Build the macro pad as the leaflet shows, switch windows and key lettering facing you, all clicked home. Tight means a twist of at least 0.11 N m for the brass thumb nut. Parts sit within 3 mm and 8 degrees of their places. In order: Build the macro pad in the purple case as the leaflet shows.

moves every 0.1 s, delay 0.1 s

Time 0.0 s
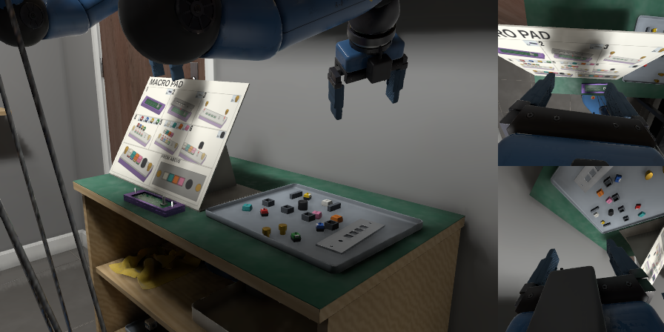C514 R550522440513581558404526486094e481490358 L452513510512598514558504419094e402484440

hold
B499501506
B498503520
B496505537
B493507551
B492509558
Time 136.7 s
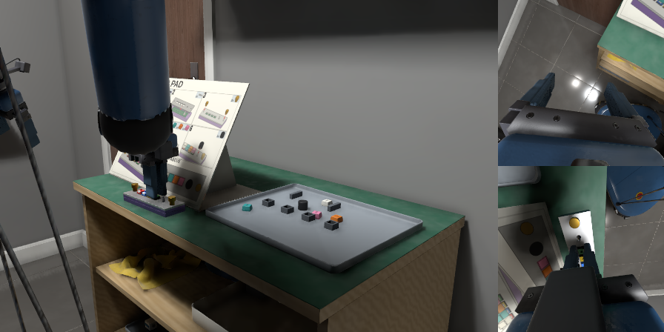C514 R449575473500600500432500427014e461521394 L364547499500588547587524456094e365526397

hold
R500494500
R501486500500500500508
R504476498502500501500
R508470495506498501500
R520473488513492500500
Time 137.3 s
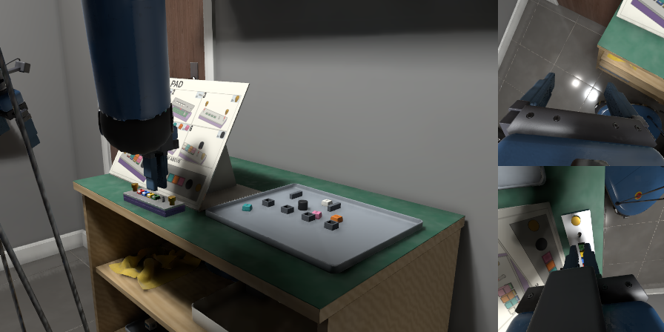C514 R450567472499600503432502427014e462522391 L364548499500588547587523456094e365526397

R533479482520486499500
R542487478525480494500
R548493478525475488500
R554497482518474483500
R558499489509474480500
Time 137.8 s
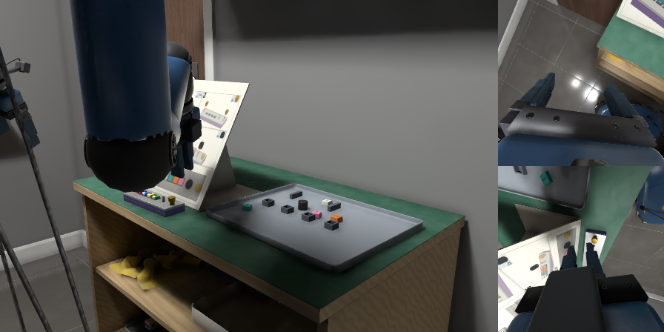C514 R470558462502591541463539415022e466526359 L364547499500588547587523456094e365526397

R560500499502475478500
R561500507498475477500
R561501513495475477500
R560501515493475479500
R558502516487475484500
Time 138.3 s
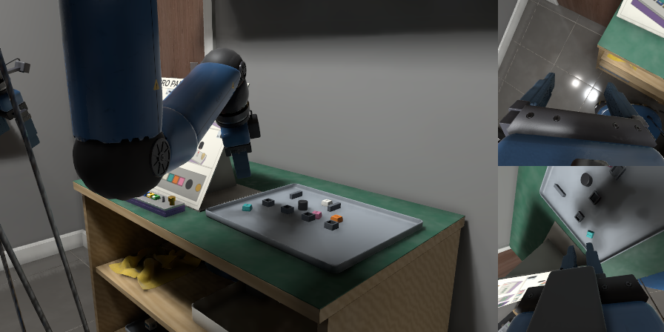C514 R503558464516588545523541412022e467526367 L363547499500588547587523456094e365526397

R556504516480474490500
R551507515475475498500
R546508512473478504500
R542510508476483506500
R539513506482489507500
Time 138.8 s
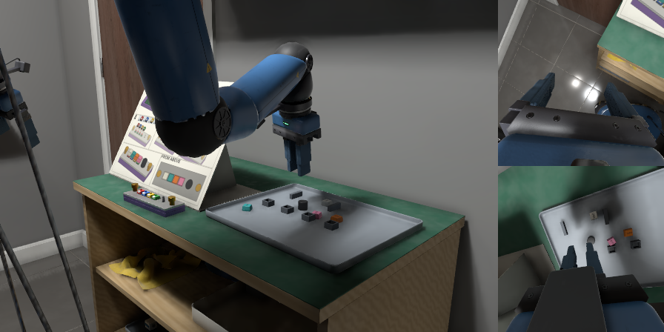C514 R531562472507599513564506424022e488516399 L364547499500588547587523456094e365526397

R530514503489495505500
R518511501496499502500
R508507499
R502503499
hold
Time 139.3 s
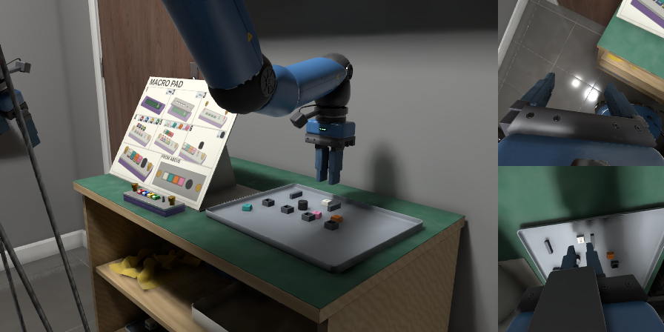C514 R542568473500600500569500428022e496509407 L364547499500588547587524456094e365526397

hold
hold
hold
hold
R500503500
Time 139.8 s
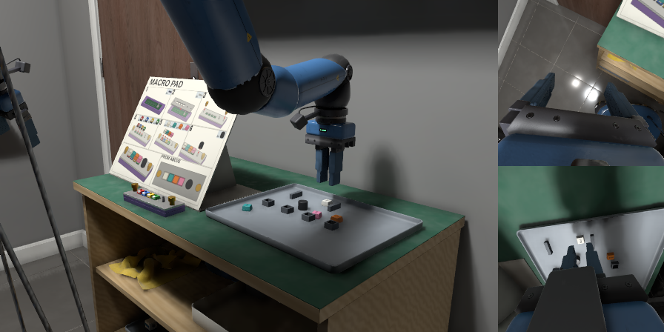C514 R542568473500600500569500428022e496509407 L364547499500588547587524456094e365526397

R500508501
R500515501
R499521500
R500521500
R500516500
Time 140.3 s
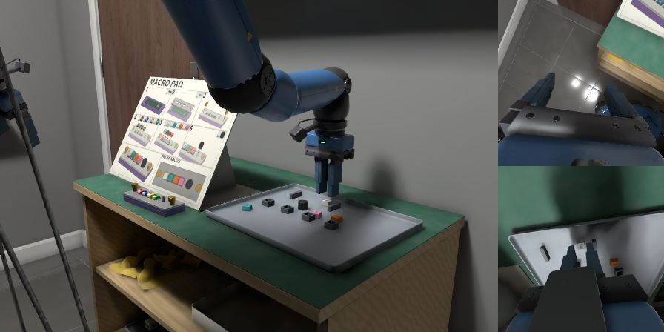C514 R542577473500600500569500428022e497508408 L364547499500588547587524456094e365526397

R500511500
R500508500
R500504500
hold
hold
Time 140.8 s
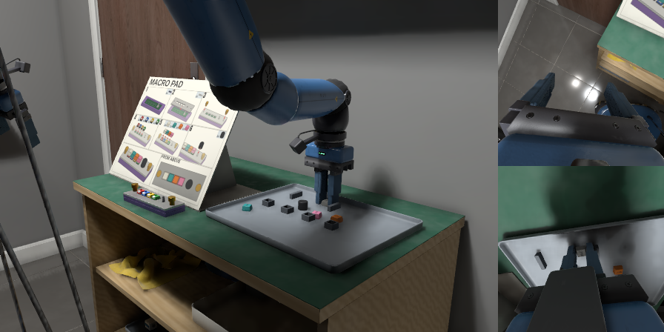C514 R542580473500600500569500428022e497508409 L364547499500588547587523456094e365526397

R500499500500499500478
hold
hold
hold
hold
hold
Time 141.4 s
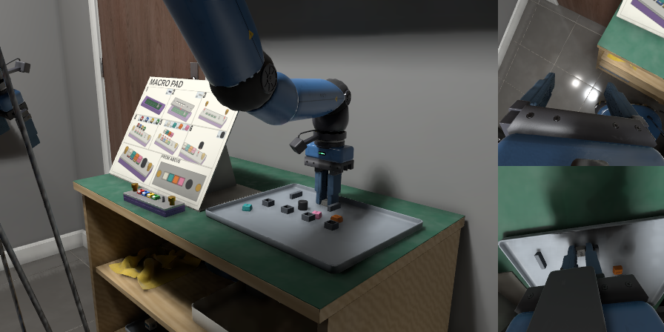C514 R542580473500600500570500428017e497508409 L364547499500588547587523456094e365526397

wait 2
R500493500
R499485500
R496474498502501499500
R490466497505502497500
R481468495510506494500
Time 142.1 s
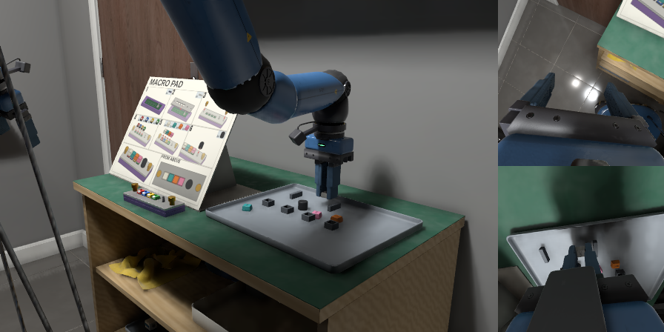C514 R541572473502600503569501428017e493512404 L364548499500588547587524456094e365526397

R472473492515510493500
R461479488520515493500
R452484486526520495500
R446489483525523500500
R443493481521524507500
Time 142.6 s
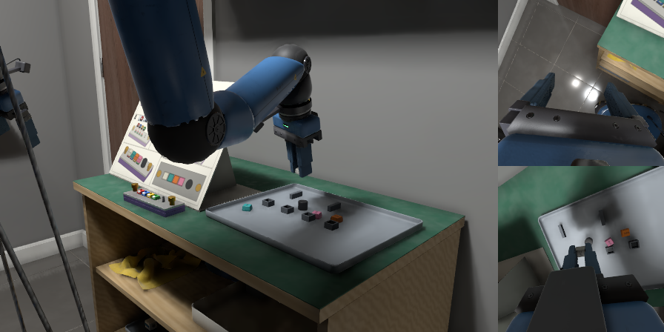C514 R521559467518592534548522415017e472525375 L364548499500588547587523456094e365526397

R441497482514523513500
R439500484509522518500
R438501489505521520500
R437501494504521521500
R437501503502521521500
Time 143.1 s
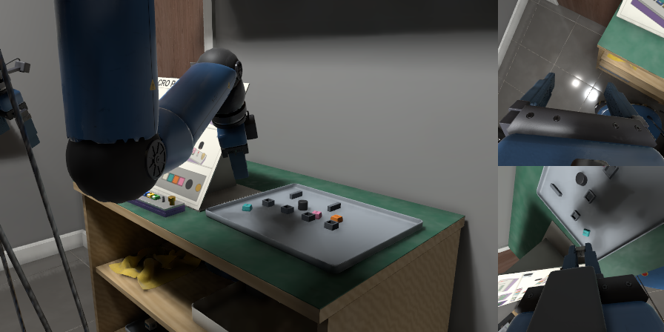C514 R488558459511588546500546411017e464525356 L364547499500588547587524456094e365526397

R438501512500522521500
R444501523494523519500
R449503532485523517500
R453506537478523512500
R455508537474522507500
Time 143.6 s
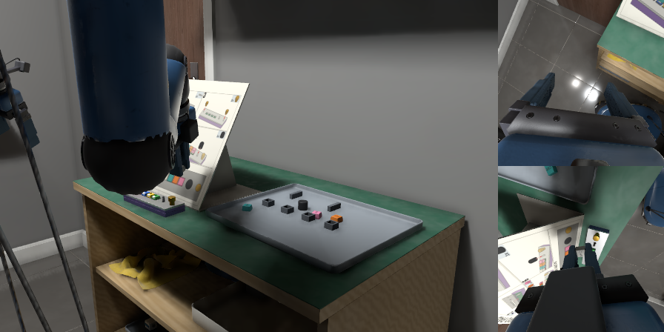C514 R458559470499595532449526418017e464524380 L364547499500588547587524457094e365526397

R458511531477517502500
R463515522483510500500
R472516512491504499500
R483513505
R492509501
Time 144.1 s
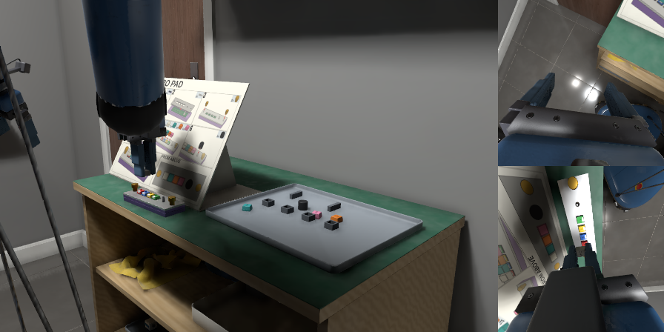C514 R439567483501600500431500427017e456515406 L363548499500588547587523456094e365526397

R498504500500500501500
hold
hold
hold
hold
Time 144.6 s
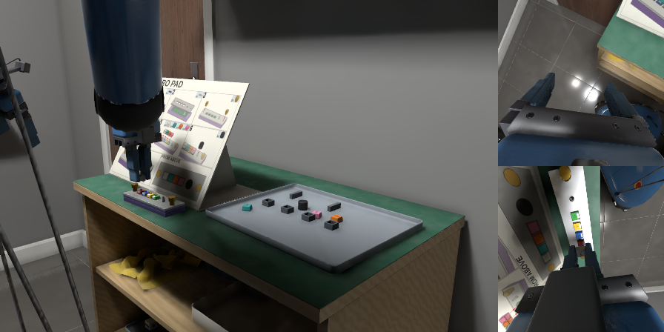C514 R437569483500600500431500427017e456515406 L364548499500588547587523456094e365526397

hold
R500502499502500499500
R500506500503500498500
R501509500503500497500
R501511500502500497500
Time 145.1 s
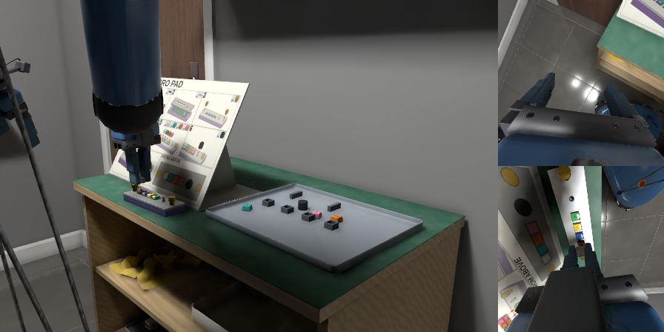C514 R438571483503600503431504427017e456516404 L364547499500588547587524456094e365526397

R500510500
R500507500501500500500
R500506500
R500506500
R500508500
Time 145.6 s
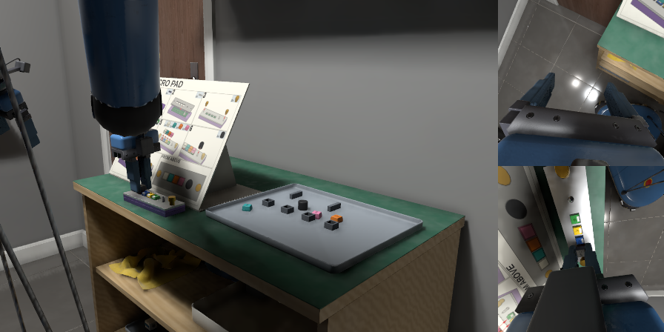C514 R438574483504600505431506428017e456516403 L364547499500588547587524456094e365526397

R500509500
hold
hold
R500509500
hold
hold
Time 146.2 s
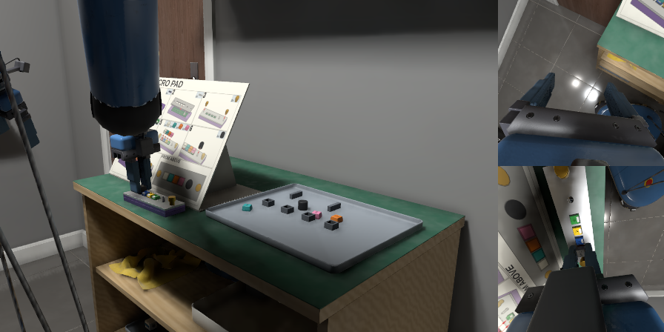C514 R438575483504600505431506428017e456516403 L364547498500588547587524457094e365526397

R500506500
R500503500
R500501500
R500500501500500500510
R500499501500500500509
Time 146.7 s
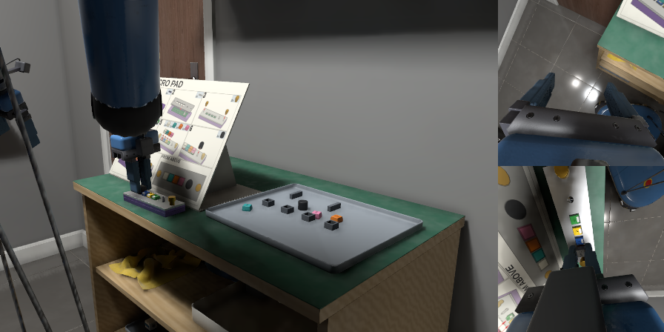C514 R438575483504600504431506427017e456516403 L364547499500588547587523456094e365526397

hold
hold
hold
hold
R500500499
hold
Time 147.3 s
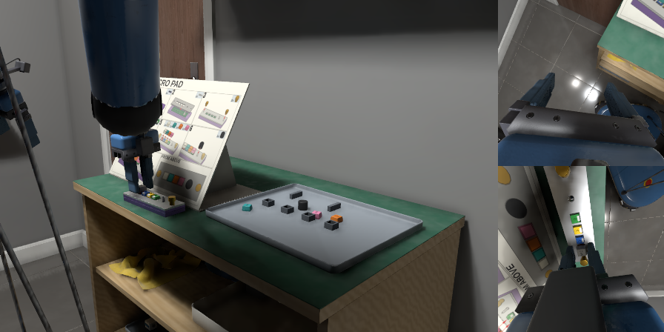C514 R438574483504600504431506427026e456516403 L364547499500588547587523456094e365526397

hold
hold
R500494500
R500486500501499500500
R503476499504498501500
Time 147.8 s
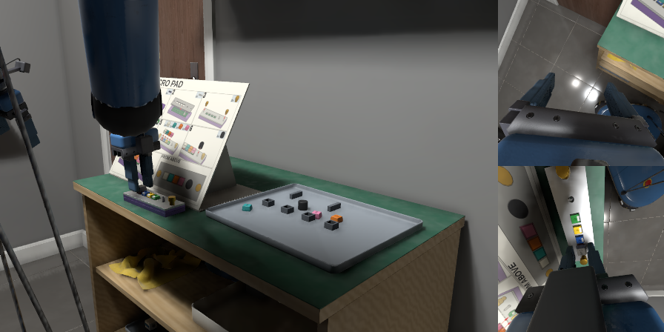C514 R438571483504600505432506427026e456516403 L364547499500588547587523456094e365526397

R507470496508495502500
R514473492515486503500
R521480488522477501500
R530487483526469496500
R535492479525463489500
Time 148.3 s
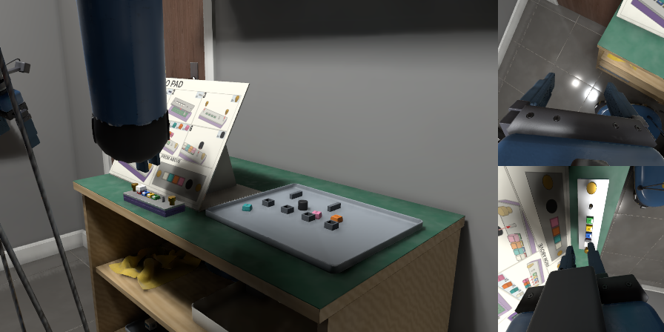C514 R447559478496593536459531414026e463524381 L364548499500588547587523456094e365526397

R541497475516459481500
R545499474507458474500
R547500476502459472500
R548502479499460471500
R548503482492461473500
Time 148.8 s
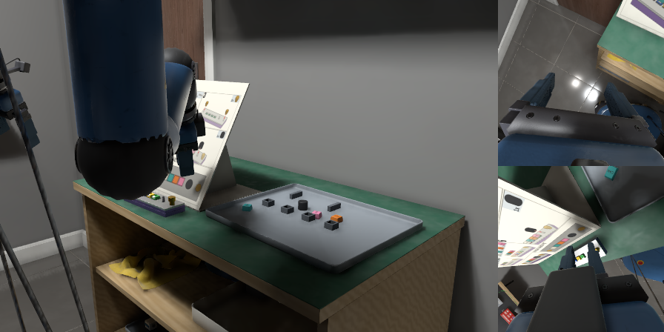C514 R471558465501588548545542421026e466526360 L364547499500588547587523456094e365526397

R548504484485461476500
R544509492478462484500
R539514500472466491500
R533516510473474497500
R526516516478482502500
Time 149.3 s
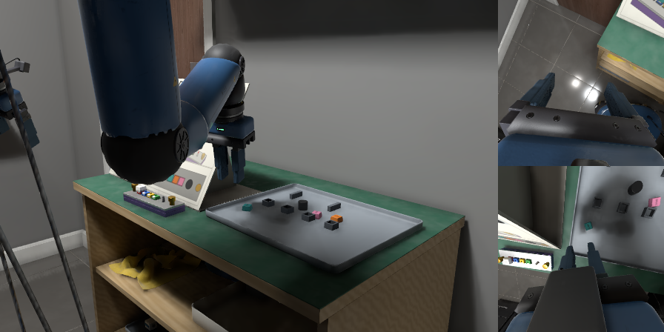C514 R493564463503599512592502461026e471524381 L364547499500588547587524456094e365526397

R518512515487491502500
R510507512495497501500
R504503506499500500500
hold
R500500500
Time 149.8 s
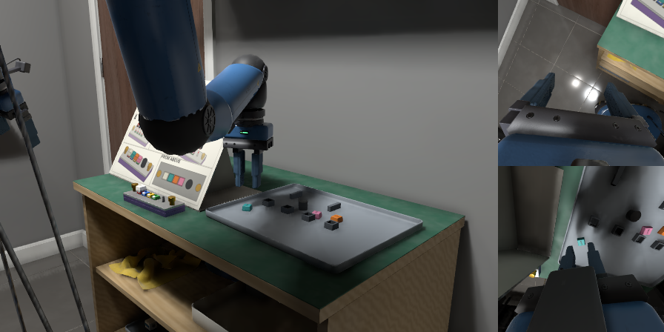C514 R499568468500600500595500469026e475521393 L364547499500588547587524456094e365526397

hold
hold
hold
hold
R500503499
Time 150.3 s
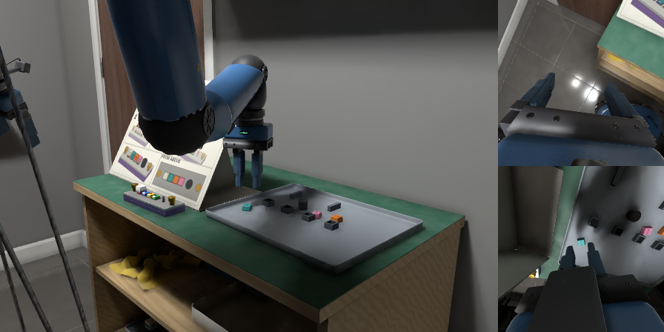C514 R499568468500600500595500469026e475521393 L364547499500588547587523456094e365526397

R500508499
R500516500
R499521500
R499520500
R500517500
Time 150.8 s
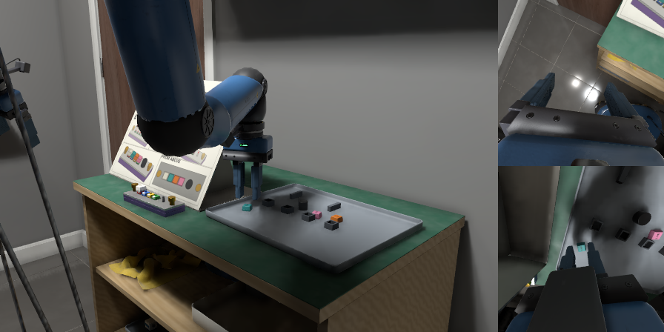C514 R498576468500600500595500469026e475521392 L364547499500588547587524456094e365526397

R500512500
R500508499
hold
hold
R500500500500500500474
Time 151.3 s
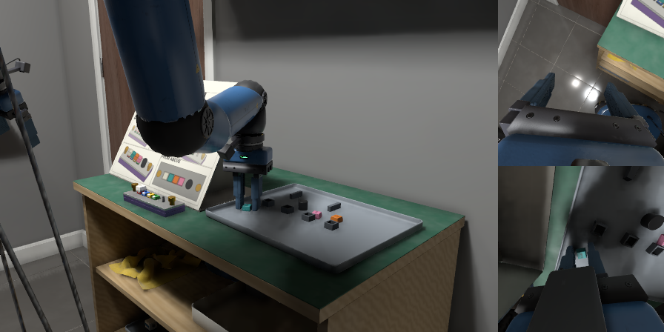C514 R499580468500600500595500469026e475521392 L364547499500588547587524456094e365526397

R500500500
hold
hold
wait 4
R500493500
R500484500501501500500
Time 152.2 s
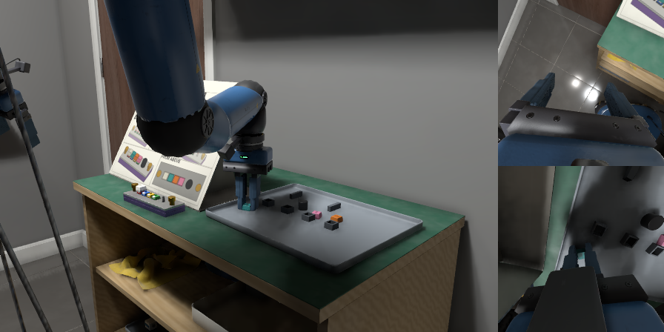C514 R499580468500600500595500469017e475521392 L364547499500588547587523456094e365526397

R500471500506504498500
R499461499512508497500
R496460496520516497500
R492466491525525498500
R485478484525529502500
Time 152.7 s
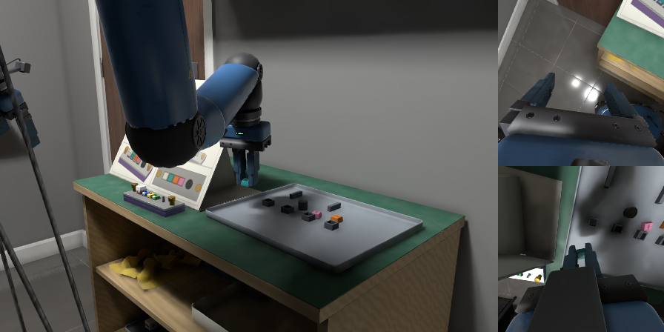C514 R497563467506597522587506452017e470525376 L364548499500588547587523456094e365526397

R478489481523530508500
R466496488517533515500
R455499499510536522500
R450501510506538527500
R450501518504538528500
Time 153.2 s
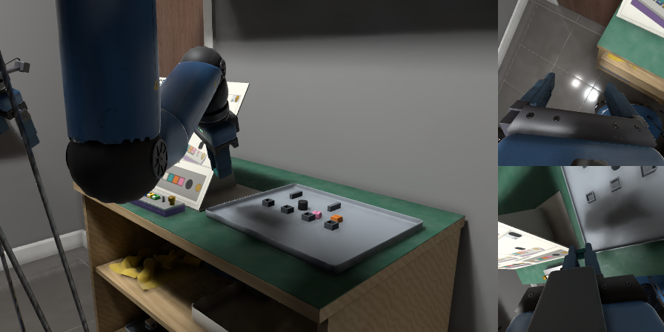C514 R480558462507588546537541416017e465525358 L364547499500588547587524457094e365526397

R452501523499538527500
R454501525493539526500
R458504525483539520500
R462507522474537514500
R466513517472530507500
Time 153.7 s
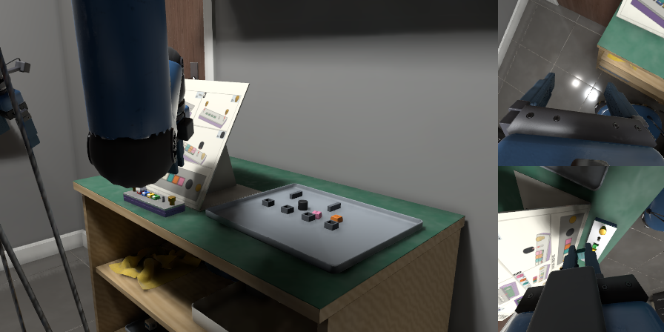C514 R455560474498595530454526415017e464524384 L364547499500588547587524457094e365526397

R469519512475521502500
R476518507484511499500
R485513503494504499500
R492507500
hold
